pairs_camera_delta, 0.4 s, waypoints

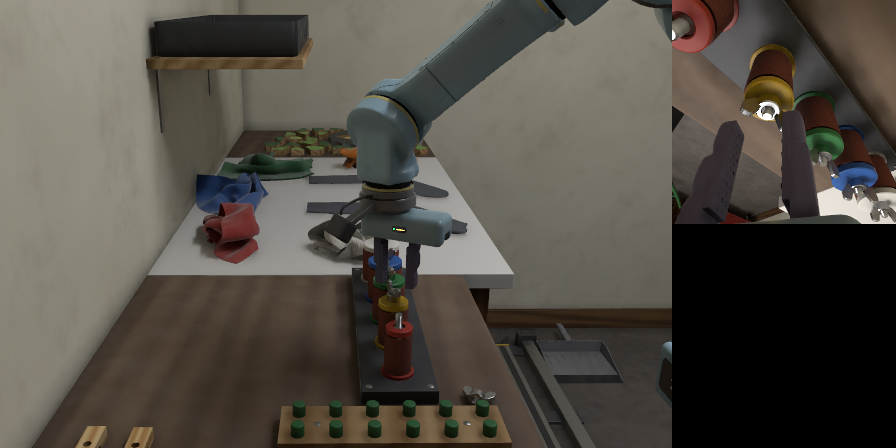R 63 63 849, 0 95 32, -89 -14 43, 29. Base. Camera 444, 0 -95 -32

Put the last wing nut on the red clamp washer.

position x=+15 y=-24 z=-23 rotation rx=+0.0 ry=-21.7 rz=-7.0 | base forward=+0 left=+0 turn_left=+0.0
